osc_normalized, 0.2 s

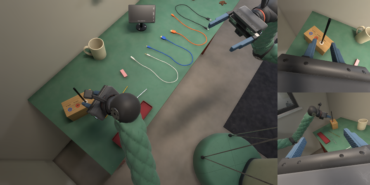R 638 -53 326, 45 87 -19, 89 -46 -3, 110. L 911 380 182, 79 14 -59, 17 -98 0, 41. Camera 633 446 737, 24 -33 -91, -80 -60 1

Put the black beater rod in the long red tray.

[0.000, 0.000, 0.000, 0.000, 0.000, 0.000, -1.00, 0.029, 0.001, -0.055, 0.000, 0.000, 0.000, 0.38]
